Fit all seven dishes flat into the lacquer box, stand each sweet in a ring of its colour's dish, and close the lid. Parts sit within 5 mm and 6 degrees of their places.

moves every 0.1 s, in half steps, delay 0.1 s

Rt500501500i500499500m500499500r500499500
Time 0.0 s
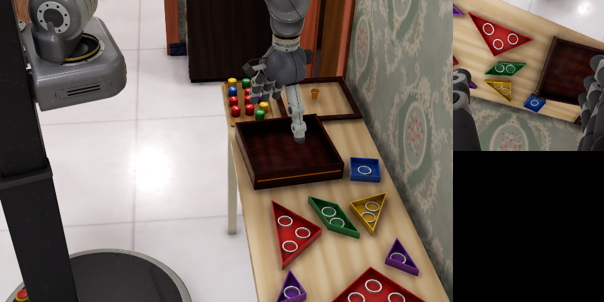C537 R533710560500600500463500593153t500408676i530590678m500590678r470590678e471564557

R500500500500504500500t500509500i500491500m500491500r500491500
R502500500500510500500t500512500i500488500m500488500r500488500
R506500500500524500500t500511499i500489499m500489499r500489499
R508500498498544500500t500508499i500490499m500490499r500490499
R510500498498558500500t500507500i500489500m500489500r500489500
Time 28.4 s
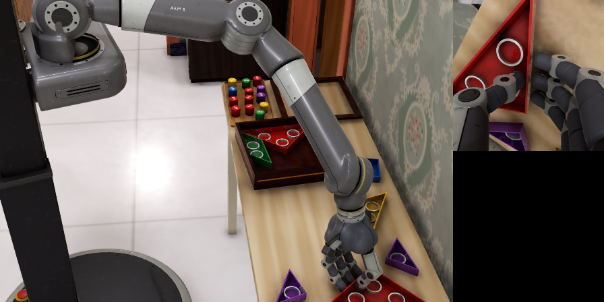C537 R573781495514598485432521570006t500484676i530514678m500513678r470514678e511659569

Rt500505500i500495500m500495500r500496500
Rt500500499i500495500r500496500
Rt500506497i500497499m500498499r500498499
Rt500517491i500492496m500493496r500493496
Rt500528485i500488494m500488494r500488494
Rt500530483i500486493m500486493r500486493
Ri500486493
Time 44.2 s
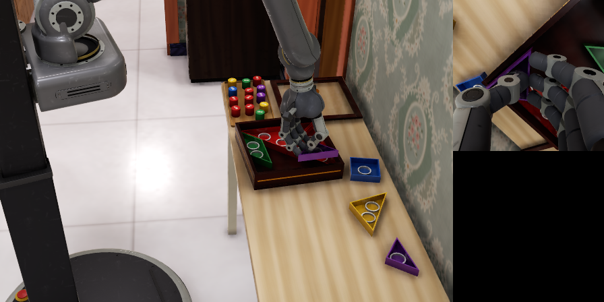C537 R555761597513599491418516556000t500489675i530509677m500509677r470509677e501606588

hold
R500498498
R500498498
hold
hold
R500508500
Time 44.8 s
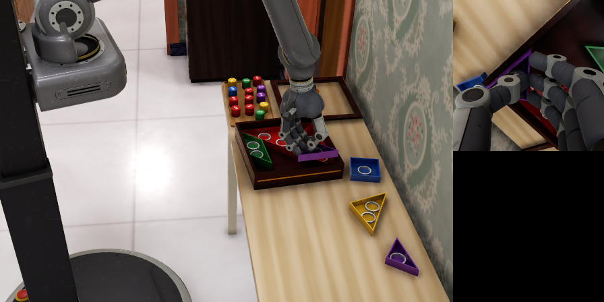C537 R555761597513599491419516556000t500489675i530509677m500509677r470509677e501606588

R500520500498500500500
R500528500
R500530502
R500530502500498500500
R498530500
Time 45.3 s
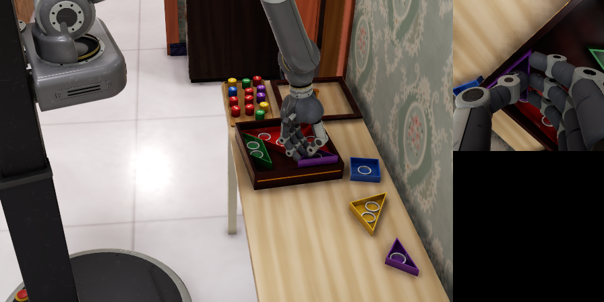C537 R555766597513599490419516556000t500489675i530509677m500509677r470509677e503611589

R500528500
R500528500
R506524500
R508518498
R506512498
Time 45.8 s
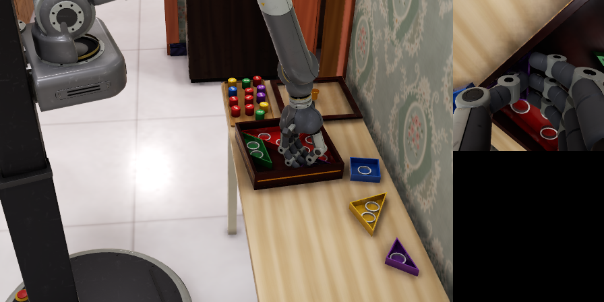C537 R556774597513599490418516555000t500489675i530509677m500509677r470509677e505618590

R504508498
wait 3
Rt500513494i500492497m500493497r500492497
Rt500499500i500499500m500499500r500499500
R500498500t500499500i500501500m500501500r500502500
Rt500498500i500503500m500503500r500503500
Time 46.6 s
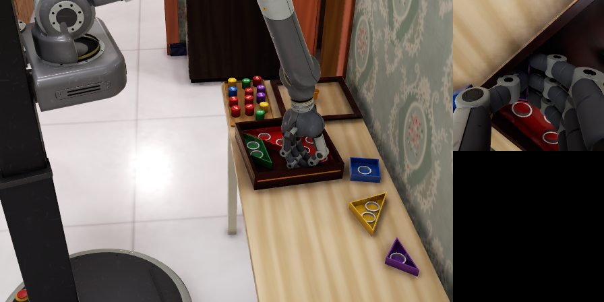C537 R557776597513599491418516555000t500488675i530510678m500510678r470510678e505620590

Rt500498499
hold
Rr500501500
R500498500t500499500
R500494500
R500484500
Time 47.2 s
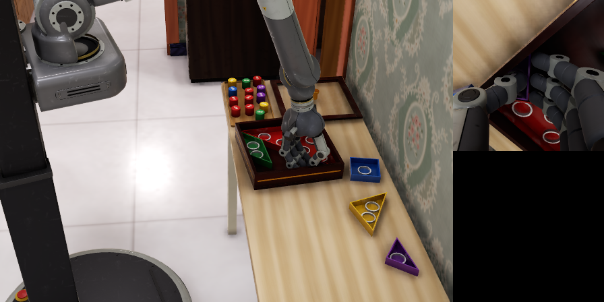C537 R557776597513599491418516555004t500486674i530512678m500512677r470512678e505620590

R500462500t500499501i500502500m500501500r500502500
R500442500t500498501m500502500
R500432500t500498501
R500436500i500501500e482448495
R500456500
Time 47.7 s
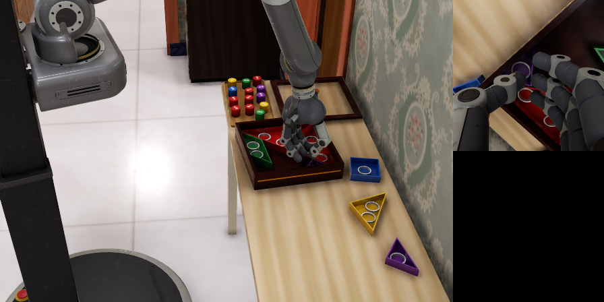C537 R557764597513599491418516555006t500484675i530514678m500514677r470514678e503609588

R500478500
R500492498
hold
R500500500
Rr500501500
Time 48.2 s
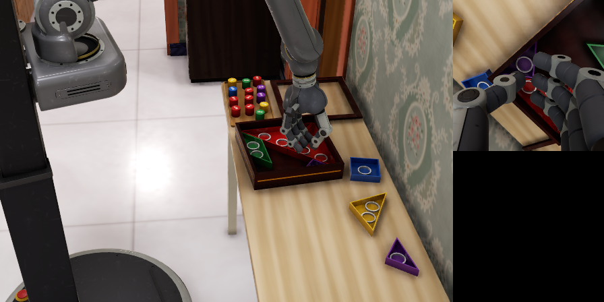C537 R557758597513599491418516555007t500484675i530514678m500514677r470514678e501604587

B501500500
B510500500
B524500500
B538500500
B544500500
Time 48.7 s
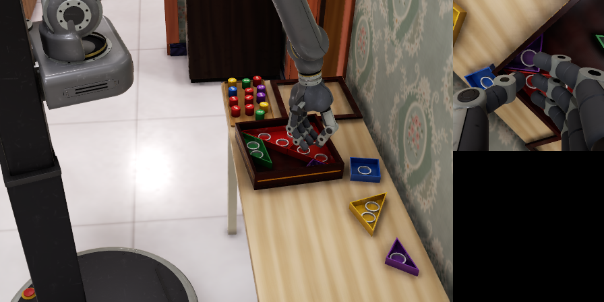C537 R563757600513599491418516555007t500484675i530514678m500514678r470515678e505604589

B541500500
B530500500
B514500500
hold
hold
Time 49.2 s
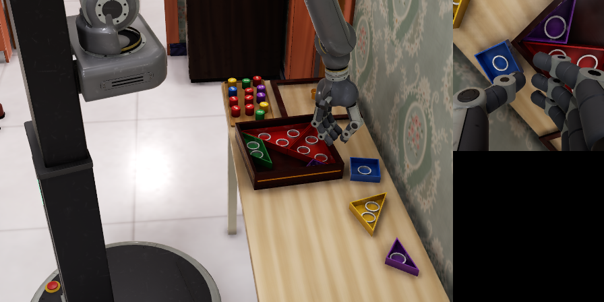C537 R579758606512599490418516555007t500484675i530514678m500514678r470515678e522604596

hold
hold
hold
hold
hold
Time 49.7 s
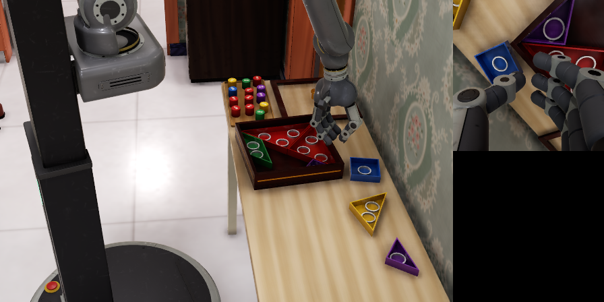C537 R578758605513599491418516555007t500484675i530514678m500514678r470515678e522604596

hold
R498500496500504500500
R496500490500512500500
R493500478500530500500
R489500466500548500500
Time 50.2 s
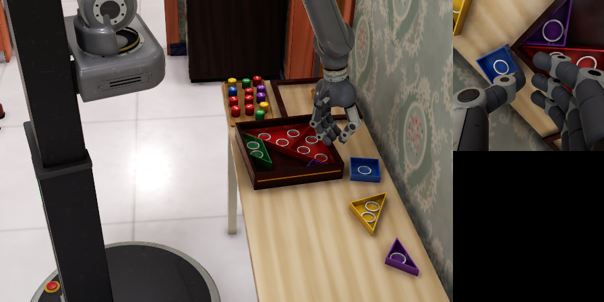C537 R577758604512599490422516561007t500484675i530514678m500514678r470515678e522604596

R486500457500560500500
R486500451500566500500
R490500452500568500500
R494500452500568500500
R496500452500568500500
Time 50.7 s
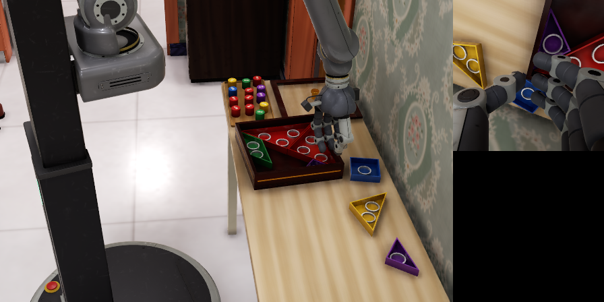C537 R574758591505599485471516594007t500484675i530514678m500514678r470515678e521604596

R498500454500568500500
R502498454500568500500
R504498454500568502500
R506500454500568502500
R508502454500568500500e510518488
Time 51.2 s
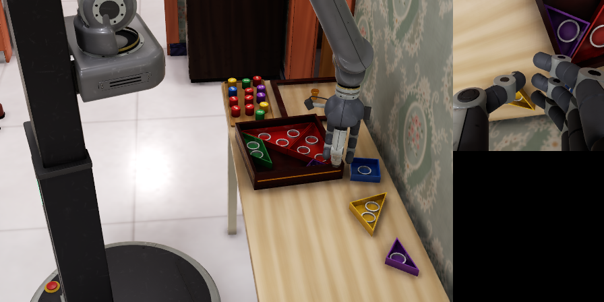C537 R574758578494599485536516592007t500484675i530514678m500514678r470515678e524606592

R510500458500568500500
R514498459500568500500
R516500457500568500500
R518500457500568500500
R520500459500566500500
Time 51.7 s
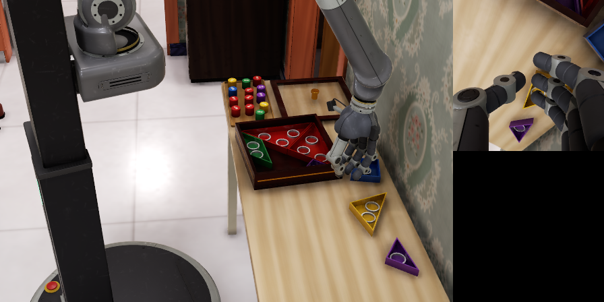C537 R577758566486599492585516550007t500484675i530514678m500514678r470515678e527612588

R522500459500568498500
R526500461500568498500
R528500459500566500500
R530500461500564500500
R532500461500560500500
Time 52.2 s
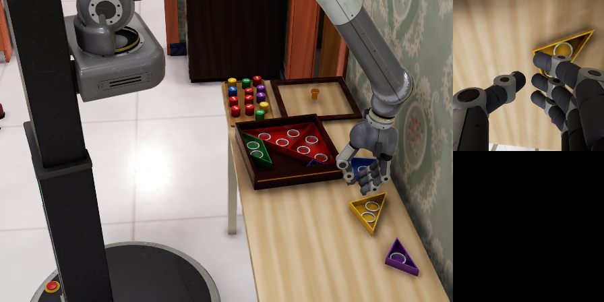C537 R584758555484599502598516488007t500484675i530514678m500514678r470515678e530619581

R533500465500544500500
R535500467500524500500
R535500467500510498500
R533500471
R523502481
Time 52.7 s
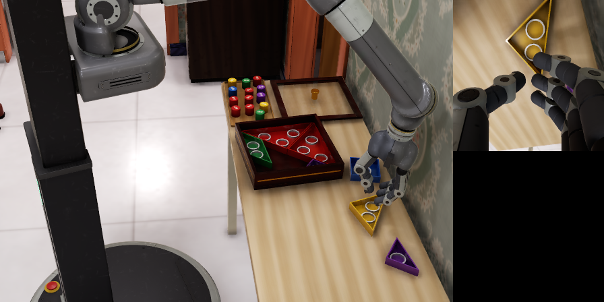C537 R594758546485599507590516460007t500484675i530514678m500514678r470515678e532628573

R514506493500500500500
R506522496
R502540498
R500542500
R500530502
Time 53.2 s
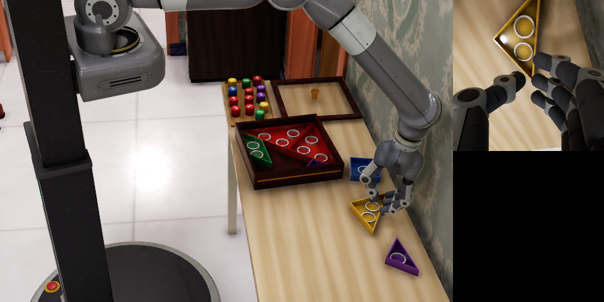C537 R596764544485599507590516460007t500484675i530514678m500514678r470515678e533636570

hold
R500504500
hold
hold
R500512500
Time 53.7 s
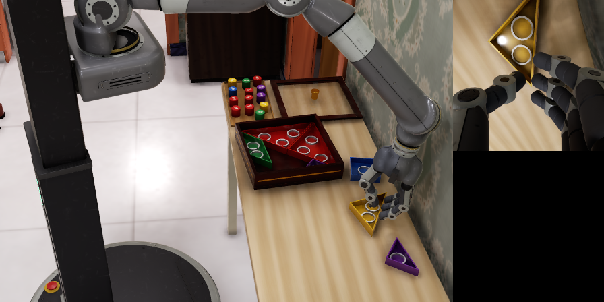C537 R596767544485599507590516460007t500484675i530514678m500514678r470515678e533639569

R500524498
R500534498
R500536498
R498536500
R500532500
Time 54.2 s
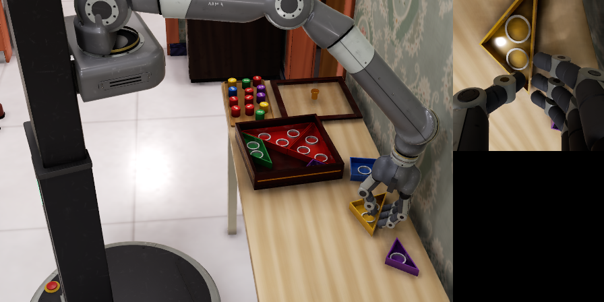C537 R596775544485599507590516460007t500484675i530514678m500514678r470515678e533646568

R500522500
R500514500
hold
hold
hold
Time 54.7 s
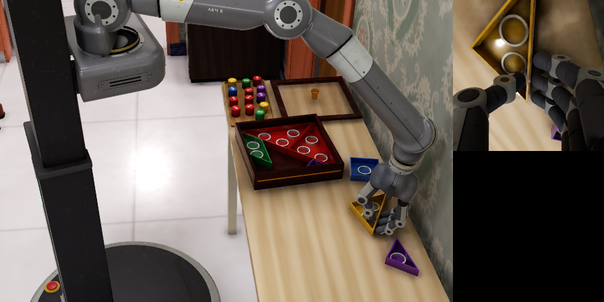C537 R596779544485599507590516460007t500484675i530514678m500514678r470515678e533651567

Rt500504500i500496500m500496500r500496500
hold
Ri500496500r500496500
Rt500504500i500495500m500496500r500495500
Rt500499500m500496500
Ri500499500m500501500r500501500
Rt500511495i500495498m500496498r500496498
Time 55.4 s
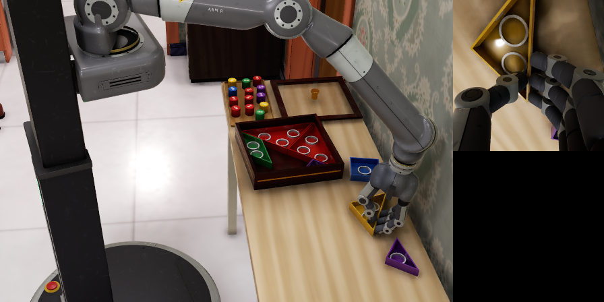C537 R597779544486599507590516460000t500487676i530510678m500510678r470510678e533651567

Rt500523489i500490495m500491496r500490495
Rt500530483i500486493m500485493r500485493
Rt500527484i500486493r500485493
Rt500527485i500485493m500485493r500484493
Rt500526485
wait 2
R500488500
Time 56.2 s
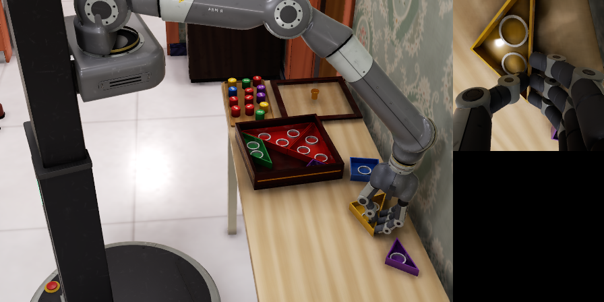C537 R596779544486599507590516460000t500490674i530509678m500509677r470510677e533651567

R500472500
R500444502e501448516
R500420502e499430524
R500422500500500500500e499436514
R494444500500498500500
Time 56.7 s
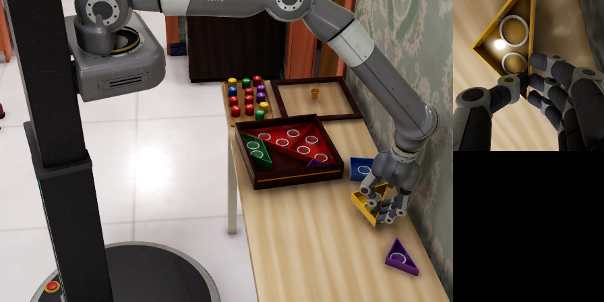C537 R597768544486599506590515460000t500490674i530509678m500509677r470509677e533640570

R476472503500490502500
R454490510500478502500
R423498521500462502500
R403498532502450500500
R394498542500444500500
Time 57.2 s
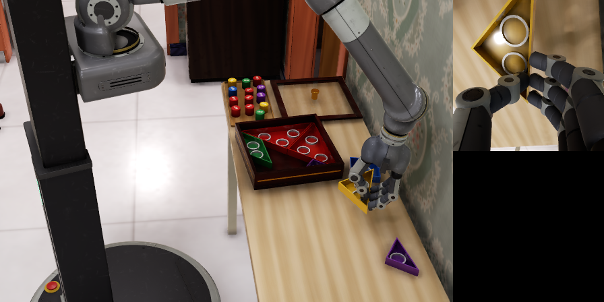C537 R586761546485599503596515475000t500490674i530509678m500509677r470509677e531624575

R398498552500440502500
R405498564500440504500
R411498573500440502500
R421500583500440502500
R428500589500440502500
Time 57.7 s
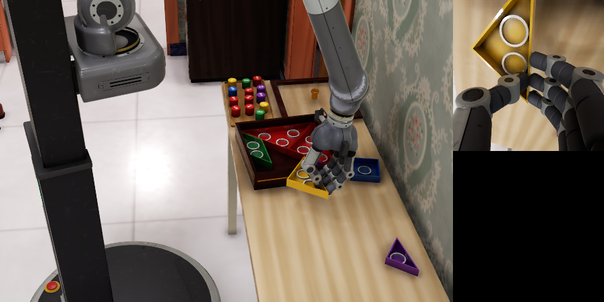C537 R559761562486599495594515531000t500490674i530509678m500509677r470509677e525605584

R438498600500440502500
R446498606500444502500
R460500595500452504500
R473500575500462504500
R486500545502478502500
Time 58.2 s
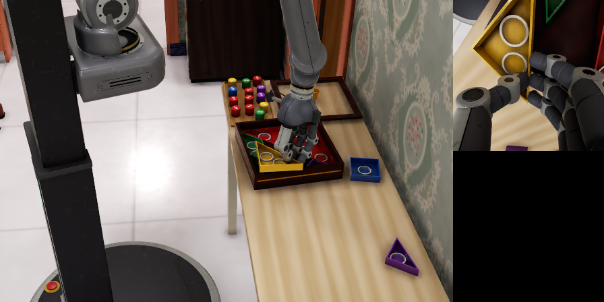C537 R543761588490599488564516575000t500490674i530509678m500509677r470509677e517599602

R495500518502492500500t500526486i500484492m500485493
R500500504
R500500500
hold
hold
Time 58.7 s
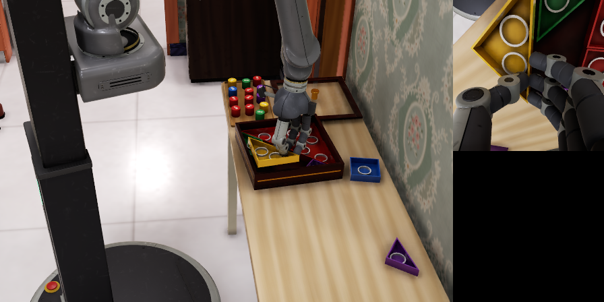C537 R541761594491599487555515582000t500489675i530509678m500509677r470509677e515599606

R500508500500500502500
R500518500
R500526500
R502530498500502502500
R502530498e512530504
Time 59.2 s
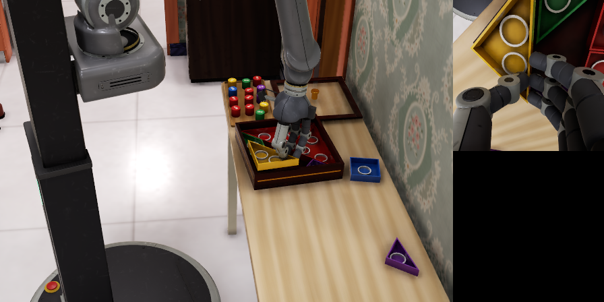C537 R541765595491599487555516582000t500489675i530509678m500509677r470509677e517603607

R500530500e512528502
R500528500e510526502
R498526498e510524500
R500522500e508520500
R500518500e506516500
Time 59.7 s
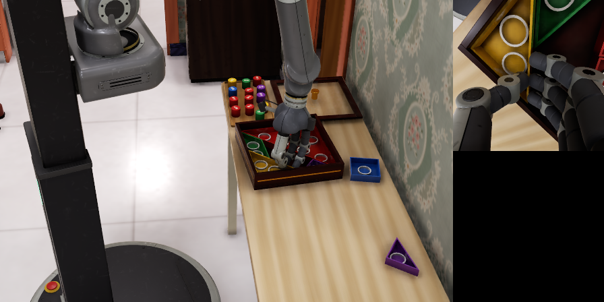C537 R541773594490599487556516581000t500489675i530509678m500509677r470509677e520610607

R500512500e504512500
R500506498e504506496
R500502498e502502498
hold
hold
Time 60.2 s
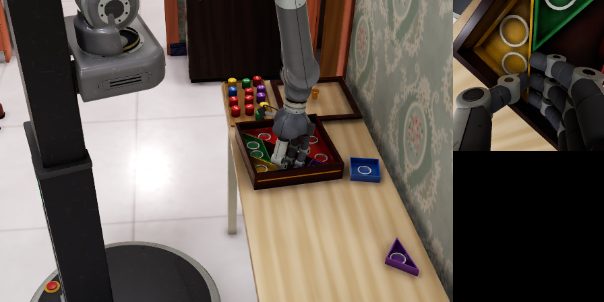C537 R541777594490599487556516581000t500489675i530509678m500509677r470509677e521613607

Rt500520490i500487494m500488495r500489495
R500498500t500507497i500496498m500496498r500496498
Rt500499500i500501500m500501500r500501500
Rt500498500i500502500m500502500r500502500
Rt500497500i500503500m500503500r500503500
hold
R500498500
R500488500t500498500
R500474498500498500500
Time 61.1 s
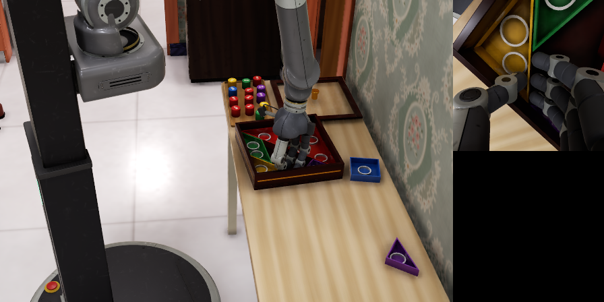C537 R541776594490599487556516581004t500486675i530513678m500513678r470513678e521613608

R506454488500494500500i500502500m500501500r500501500
R519440475502486500500t500499500
R540452452502468500500t500498500m500502500r500501500
R557476428500454500500t500498501
R567492415500446498500
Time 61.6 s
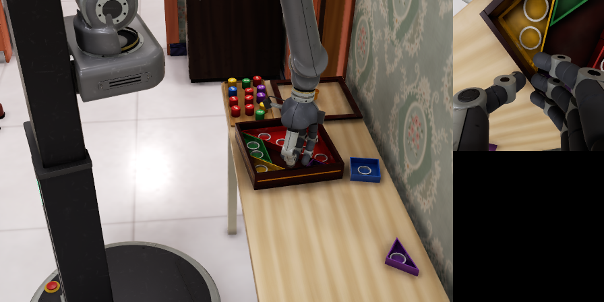C537 R548764586493599487540515590007t500484675i530515678m500514678r470514678e519603601

R572498409502442498500
R572500407502442500500r500501500
R574500407502442500500
R574500409502442498500e514518406
R574500407502442498500e508520402
